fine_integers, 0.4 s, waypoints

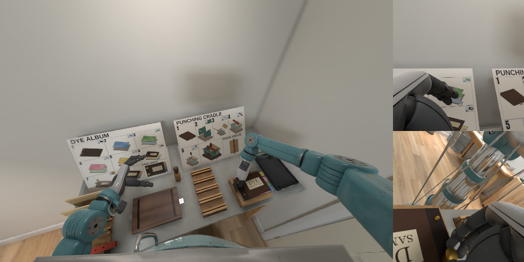R 373 -223 74, 0 -1 -100, -80 60 0, 11, tips 12 35 123, 25 61 125, 5 60 125. L 360 191 230, 49 -60 -63, -87 -39 -31, 96, tips 15 12 123, 21 -106 124, 4 -106 125. Base. Camera 101 -3 715, 70 -2 -72, -3 -100 0
37294,-22259,7406,13978,-28085,65,1089,1199,3464,12348,2479,6119,12520,533,5987,12459,36022,19092,23019,21353,-15973,12340,9600,1515,1193,12311,2122,-10562,12426,407,-10615,12531,0,0,0

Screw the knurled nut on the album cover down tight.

37297,-22243,7404,14228,-27959,57,0,1425,3953,12237,2380,5821,12421,532,5765,12353,36015,19130,23015,21354,-15969,12343,9600,1513,1192,12312,2123,-10561,12426,407,-10614,12531,0,2,0
